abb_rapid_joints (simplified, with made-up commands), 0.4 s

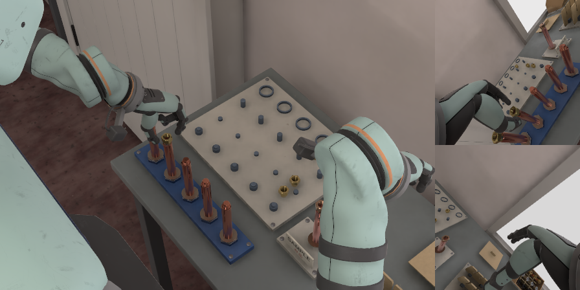R joints 31 13 -18 121 62 -142 86, 449 -130 269, 0 0 -100, 100 0 0, 81, tips 13 -10 103, 18 89 104, 3 90 105. L joints 19 71 -53 130 37 -66 83, 348 256 122, 0 0 -100, -98 18 0, 17, tips 13 -19 104, 13 -60 105, 6 -36 62. Torso joints 376. Base. Camera 2 -404 998, 35 52 -78, 80 -61 -4
T_ROB_R: MoveAbsJ [31.0,12.9,-18.0,120.8,62.2,-142.4,86.0], v10, fine, tool0;
T_ROB_R: g_MoveTo 80.6;
T_ROB_R: Set_thumb [12.6,-10.3,103.3];
T_ROB_R: Set_index [17.8,89.0,104.3];
T_ROB_R: Set_middle [3.4,89.6,105.3];
T_ROB_L: MoveAbsJ [18.9,71.3,-52.9,129.9,37.0,-65.7,83.0], v10, fine, tool0;
T_ROB_L: g_MoveTo 16.8;
T_ROB_L: Set_thumb [12.8,-18.7,104.4];
T_ROB_L: Set_index [12.7,-60.0,105.1];
T_ROB_L: Set_middle [5.6,-36.3,61.7];
Set_torso [375.7];
Set_base [0.0,0.0,0.0];

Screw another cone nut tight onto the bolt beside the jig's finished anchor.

T_ROB_R: MoveAbsJ [31.0,12.9,-18.0,120.7,62.2,-142.3,86.0], v10, fine, tool0;
T_ROB_L: MoveAbsJ [18.5,70.6,-53.1,129.1,36.3,-65.4,83.0], v20, fine, tool0;
T_ROB_L: g_MoveTo 17.0;
T_ROB_L: Set_thumb [13.4,-18.6,104.3];
T_ROB_L: Set_index [12.7,-60.1,104.8];
T_ROB_L: Set_middle [5.6,-36.4,61.8];
Set_base [-0.1,0.0,0.0];
